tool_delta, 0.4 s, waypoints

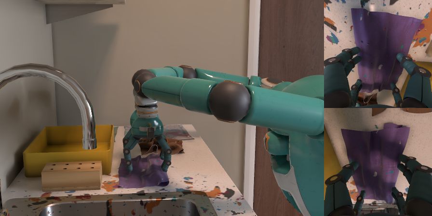R -55 378 1216, 0 100 0, 99 0 12, 92, tips 0 -55 146, 12 55 148, -12 54 148. L -44 378 1108, 0 100 0, -99 0 -11, 84, tips 0 53 146, 12 -48 147, -12 -47 147. Base. Camera 412, 0 18 98, 100 1 0

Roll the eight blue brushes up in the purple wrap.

R500500500500500500488t500505499i500492499m500492499 L500500500502500500495t500498500i500504500m500503500 B500500500
